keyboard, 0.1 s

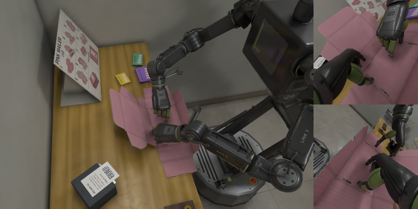R 65 903 696, 1 100 0, 24 0 -97, 41, tips 18 9 124, 15 87 125, 6 43 75, -10 40 66, -22 39 60. L 59 878 556, -5 97 22, 95 12 -30, 43, tips 15 -7 125, 14 -87 125, 6 -44 74, -10 -40 66, -21 -39 60. Base. Camera 1680, 3 77 64, 100 -4 0

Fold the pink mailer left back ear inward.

R> x1 thumb -1 -2 0 L> index 1 0 1
